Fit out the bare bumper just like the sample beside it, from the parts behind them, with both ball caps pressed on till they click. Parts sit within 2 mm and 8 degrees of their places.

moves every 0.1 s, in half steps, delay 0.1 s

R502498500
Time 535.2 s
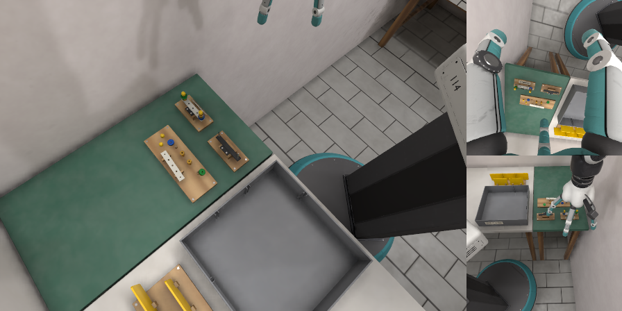C568 R530588377500600500500500400158t500410647i585472647m553573647r447573647l415472647e598467328

Ri502499499l498499499
Ri510497495l490497495
Ri519494490l481494490
Ri518494489l482494489
Ri517495487l483495487
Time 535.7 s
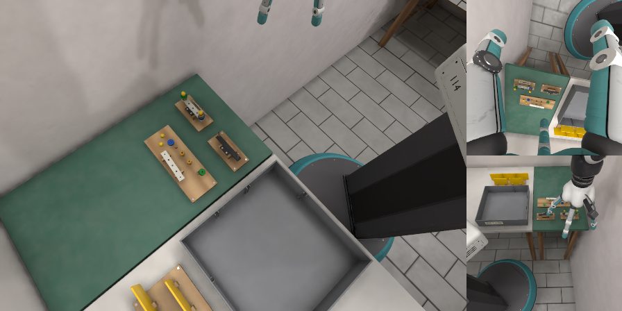C568 R530588377500600500500500400158t500410647i600467640m553573647r447573647l400467640e598467328

Ri509497492l491497492
Ri509497492l491497492
hold
Ri504499497l496499497
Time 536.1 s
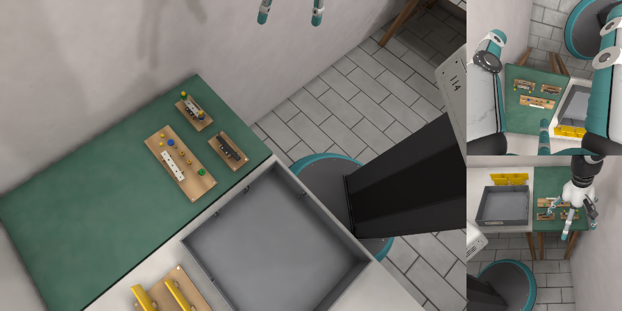C568 R530588377500600500500500400158t500410647i609464633m553573647r447573647l391464633e598467328

R500500496t500504500m498497500r502497500
R494504492500502500500t500507500m496494500r504494500
R486510486500506500500t500510500m494492500r506492500
R477516477500510500500t500510500m494492500r506492500
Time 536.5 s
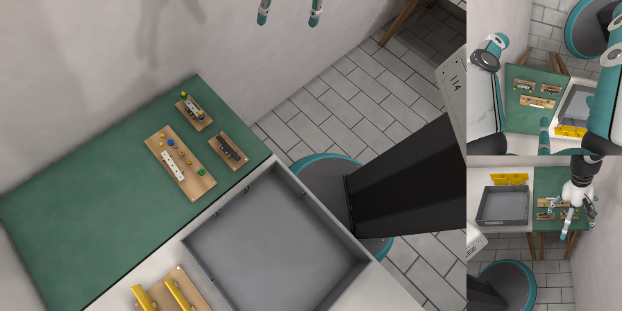C568 R529589376500600500499500400152t500416647i613464629m549568647r451568647l387464629e597467328

R469522467500514500500t500508500m494492500r506492500
R461528457500516500500t500506500m494492500r506492500
R454532450500520502500t500505500m494491500r506491500
R446538444500522502500t500506500m494491500r506491500
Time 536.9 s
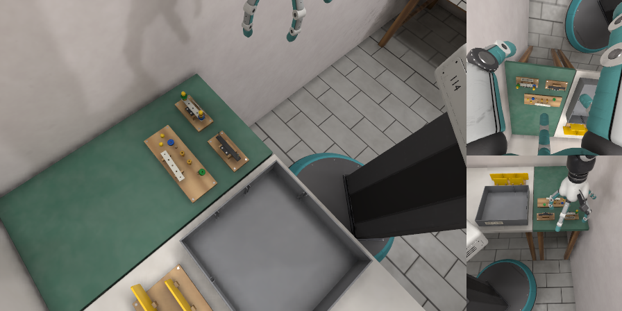C568 R522594368501600500488500401128t500427647i613464629m542557647r458557647l387464629e592469328

R440542440500524500500t500507500m494491500r506491500
R438546436500526500500t500508500m493491500r507491500
R436548434500526502500t500508500m493491500r507491500
R436550434500526502500t500508500m493491500r507491500
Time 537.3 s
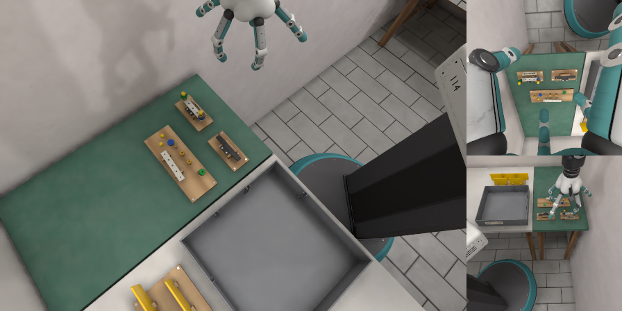C568 R508604355501600501470501405104t500436647i613464629m534546647r466546647l387464629e581474326

R434552434500526502500t500508500m493491500r507491500
R434554434498526502500t500508500m493491500r507491500
R434554432498526502500t500509500m493491500r507491500
R434554432500528502500t500509500m493490500r507490500
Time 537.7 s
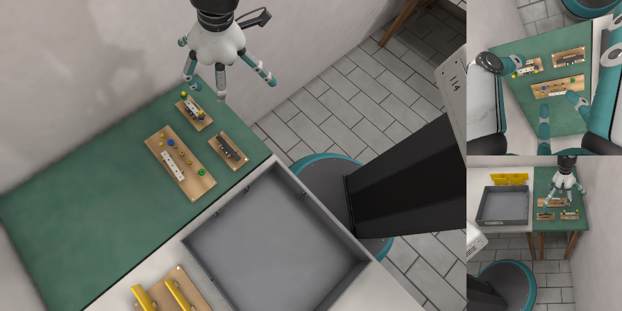C568 R494616341501600500452500412079t500446647i613464629m526536647r474536647l387464629e568483323

R434554434500528502500t500510500m493490500r507490500
R436554436500526502500t500511499m493490499r507490499
R438554438500524502500t500511499m493491499r507491499
R442554440500524502500t500511500m495493500r505493500
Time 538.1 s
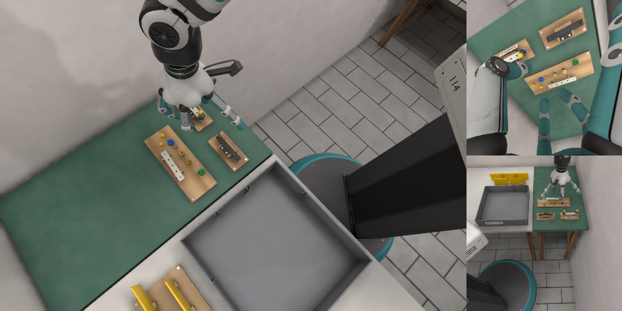C568 R479628327501600501435501424051t500459647i613464629m517524647r483524647l387464629e556495318

R448552446498522502500t500511500m497496500r503496500
R454552450498520502500t500511500m497496500r503496500
R459550459500516502500t500511500
R467550467500514502500t500503498m498496498r502496498
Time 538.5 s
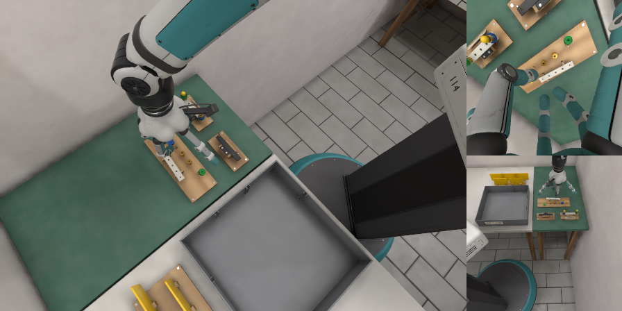C568 R468639315501600500424501435031t500473647i613464629m513518647r487518647l387464629e546509312

R477546477500510502500t500512494i496501504m492489494r508489494l504501504
R486542488500506502500t500502500i500499500m500500501r500500501l500499500
R494536494t500502499i499500501m499499499r501499499l501500501
R500532498t500509495i498501502m495493495r505493495l502501502
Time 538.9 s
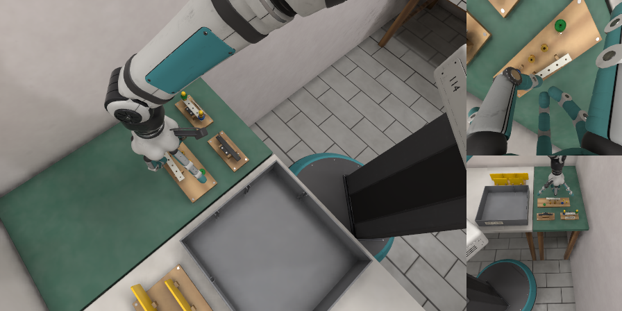C568 R463649310500600501420501440018t500481644i612463630m509513645r491513645l388463630e541520309

R500526502t500499502i501500499m502503501r498503501l499500499
R502522502t500499502i501500499m500500501r500500501l499500499
R502514502t500504498i498501502m497497498r503497498l502501502
R502510502t500497502i503499497m503504502r497504502l497499497
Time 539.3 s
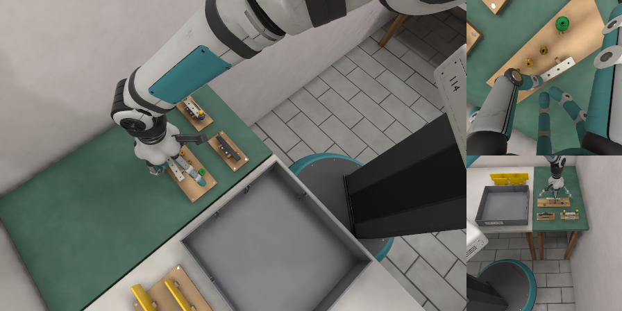C568 R463655310500600501420500440016t500483645i611464631m509512644r491512644l389464631e540525309

R502504502i503499497l497499497
hold
hold
hold
hold
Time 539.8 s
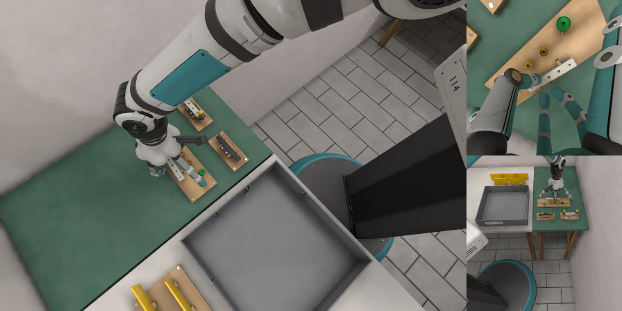C568 R463656310500600501420500440024t500480647i611464631m512516646r488516646l389464631e540526309

hold
hold
R504496502
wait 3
R500508500500502500500
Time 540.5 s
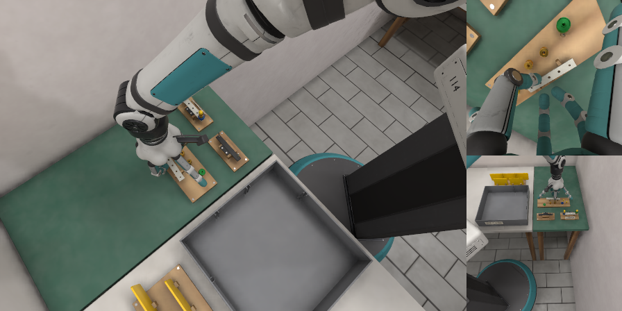C568 R463656310500600501420500440024t500480647i611464631m512516646r488516646l389464631e540525309

R500518500
R500520500
R500514502
R502506502
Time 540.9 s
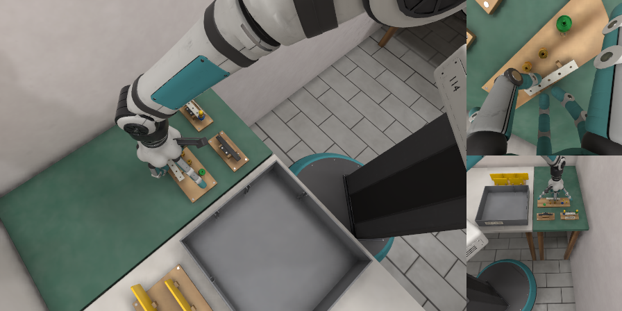C568 R463659310500600501420500441024t500480647i611464631m512516646r488516646l389464631e539528309

hold
R502498500
hold
hold
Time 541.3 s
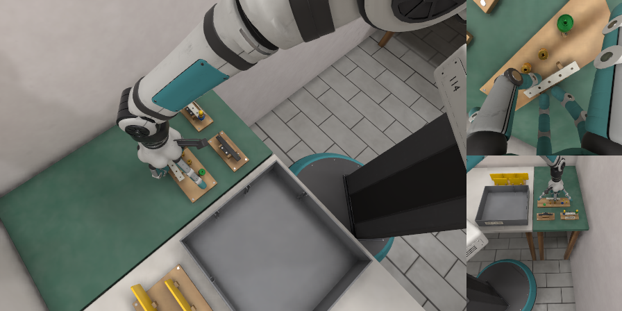C568 R463660310500600501420500441024t500480647i611464631m512516646r488516646l389464631e539529309

hold
Rt500503500m498498500r502498500
R502500502t500505500m498497500r503497500
Rt500505500m497496500r503496500
Rt500505500m497496500r503496500
Rt500505500m497496500r503496500
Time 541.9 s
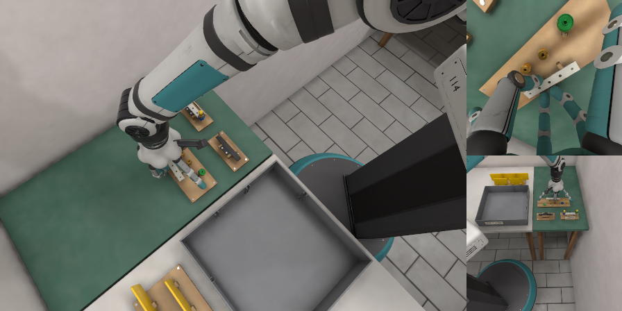C568 R463661310500600501420500441017t500484647i611464631m510514646r490514646l389464631e539529309

Rt500501500m497496500r503496500
Rt500502499m499498499r501498499
Rt500506496i499500500m498496497r502496497l501500500
Ri497501502m498497497l502501502
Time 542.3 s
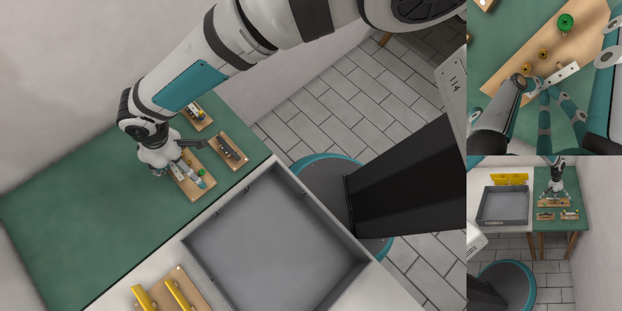C568 R463660310500600501420500441011t500486647i611464631m508511647r492511647l389464631e539529309

Rt500507497i497501503m498496498r502496498l503501503
Ri499500501m497497498r503496498l502501502
Rt500505498i499500501m497496498l503501503
Rt500505497i498501502m496495497r503495497l504501503
Rt500506496i496501503r504494496l505501503
Ri496501503l505501503
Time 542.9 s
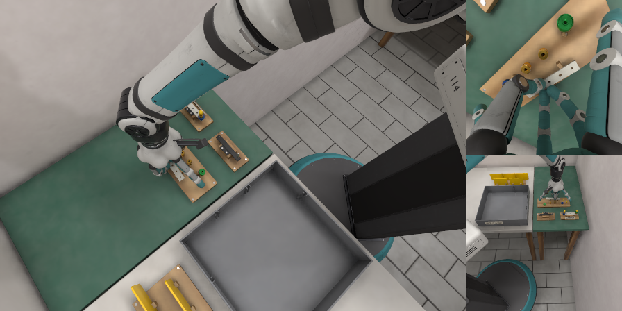C568 R463660310500600501420500441006t500490645i605466636m507510646r493510646l395466636e539529309

Ri497501502l506502504
Rt500506497i498501502l506502504
Ri498501501l506502504
R502496500
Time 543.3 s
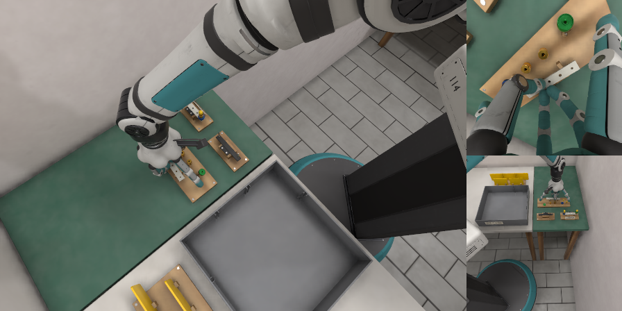C568 R463660310500600501420500441006t500490645i601467639m507510646r493510646l402468641e539529309

R502486500
R510470504
R526454509498498500500
R547448518
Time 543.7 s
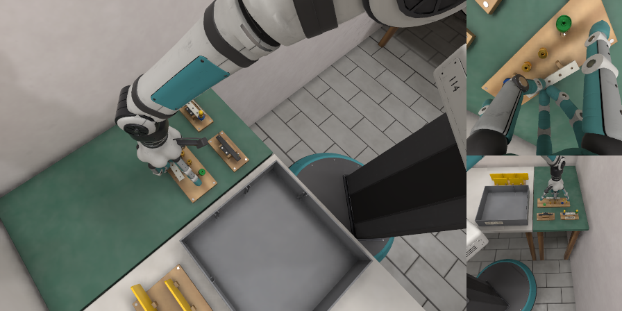C568 R463658310500600501420500441006t500490645i595469643m507509646r493509646l406469643e539526309

R571448526500496500500
R589456533500494500500
R597468533500494498500
R597486535500494498500
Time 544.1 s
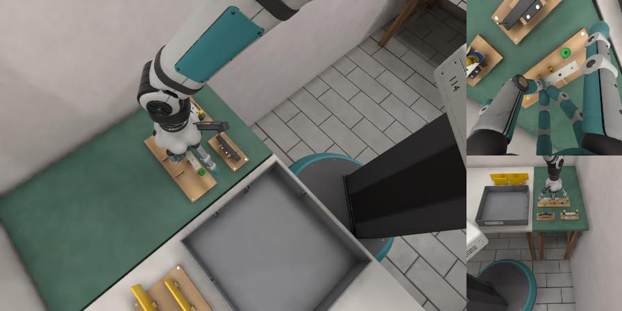C568 R477647315499600500421499438006t500490645i595469643m507509646r493509646l406469643e546509312

R593504533
R579514529500496500500
R557514520
R534508511500498498500
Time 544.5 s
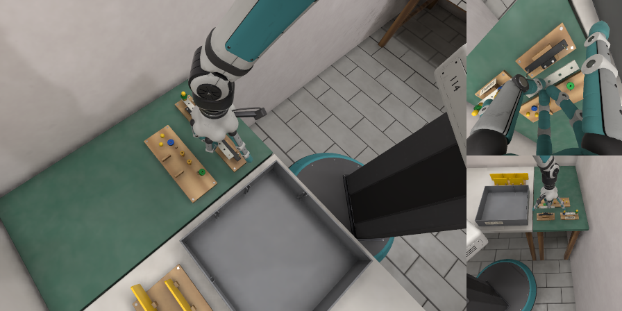C568 R496647322499600500424500435006t500490645i595469643m507509646r493509646l406469643e552500316

R516502505
R504500502
hold
hold
